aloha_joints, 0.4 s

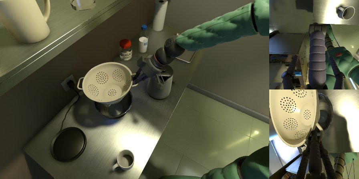R joints 43 -7 37 90 32 26 -49, 487 -504 283, 59 5 -81, -34 -89 -30, 12. L joints -22 37 -3 82 -19 73 29, 568 36 395, 0 0 -100, 0 -100 0, 102. Torso joints 396. Camera 476 -74 822, 2 -58 -82, -100 -4 1
[-0.383, 0.644, -0.060, 1.432, -0.340, 1.277, 0.507, 1.00, 0.748, -0.122, 0.651, 1.575, 0.565, 0.447, -0.854, 0.11, 0.396]

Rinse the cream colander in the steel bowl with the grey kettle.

[-0.383, 0.644, -0.060, 1.432, -0.340, 1.277, 0.507, 1.00, 0.840, -0.137, 0.985, 1.389, 1.086, 0.441, -1.445, 0.00, 0.396]
